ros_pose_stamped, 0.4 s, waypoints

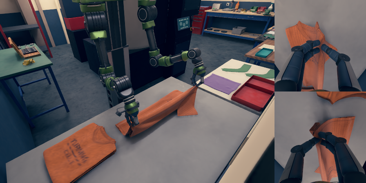R 553 -330 160, 0 -1 -100, -100 5 0, 0, tips 0 -8 145, 12 3 146, -12 3 146. L 570 282 160, 0 0 -100, 100 -9 0, 1, tips 0 10 146, 12 -8 146, -12 -7 146. Base. Camera 1000 -645 762, -64 51 -58, 64 77 -3
right_pose: {position: {x: 0.5532, y: -0.3302, z: 0.1600}, orientation: {x: 0.688, y: -0.726, z: 0.001, w: 0.003}}
right_gripper: {position: 0.0000}
right_thumb: {thumb_x: 0.0000, thumb_y: -0.0085, thumb_z: 0.1447}
right_index: {index_x: 0.0115, index_y: 0.0030, index_z: 0.1461}
right_middle: {middle_x: -0.0115, middle_y: 0.0032, middle_z: 0.1462}
left_pose: {position: {x: 0.5703, y: 0.2819, z: 0.1599}, orientation: {x: 0.737, y: 0.676, z: 0.000, w: 0.003}}
left_gripper: {position: 0.0009}
left_thumb: {thumb_x: 0.0000, thumb_y: 0.0104, thumb_z: 0.1455}
left_index: {index_x: 0.0115, index_y: -0.0081, index_z: 0.1464}
left_middle: {middle_x: -0.0115, middle_y: -0.0070, middle_z: 0.1461}
base: {forward: 0.0000, left: 0.0000, turn_left: 0.000}

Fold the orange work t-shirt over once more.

right_pose: {position: {x: 0.5005, y: -0.3298, z: 0.2062}, orientation: {x: 0.688, y: -0.725, z: 0.000, w: 0.004}}
right_thumb: {thumb_x: 0.0000, thumb_y: 0.0211, thumb_z: 0.1259}
right_index: {index_x: 0.0115, index_y: -0.0200, index_z: 0.1331}
right_middle: {middle_x: -0.0115, middle_y: -0.0207, middle_z: 0.1320}
left_pose: {position: {x: 0.5168, y: 0.2820, z: 0.2051}, orientation: {x: 0.737, y: 0.676, z: -0.002, w: 0.002}}
left_gripper: {position: 0.0000}
left_thumb: {thumb_x: 0.0000, thumb_y: -0.0210, thumb_z: 0.1260}
left_index: {index_x: 0.0115, index_y: 0.0158, index_z: 0.1337}
left_middle: {middle_x: -0.0115, middle_y: 0.0163, middle_z: 0.1338}
base: {forward: 0.0000, left: -0.0001, turn_left: 0.000}
